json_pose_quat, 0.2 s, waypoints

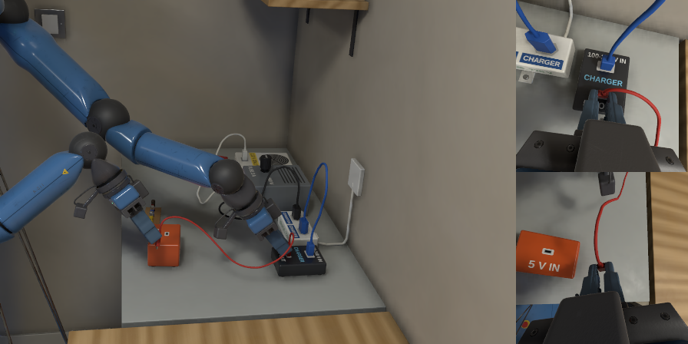R 406 -184 106, 57 -15 -81, 19 -93 31, 11. L 698 -168 56, 62 0 -79, 1 -100 0, 15. Base. Camera 355 -1399 782, 20 90 -39, 98 -19 7
{"right": {"position": [0.406, -0.184, 0.106], "rotation": [0.122, 0.941, 0.139, 0.284], "gripper": 0.011}, "left": {"position": [0.698, -0.168, 0.056], "rotation": [0.000, 0.945, 0.006, 0.327], "gripper": 0.015}, "base": [0.000, 0.000, 0.000]}

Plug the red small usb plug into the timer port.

{"right": {"position": [0.409, -0.185, 0.105], "rotation": [0.121, 0.941, 0.139, 0.283], "gripper": 0.001}, "left": {"position": [0.698, -0.168, 0.052], "rotation": [0.000, 0.949, 0.004, 0.314], "gripper": 0.000}}
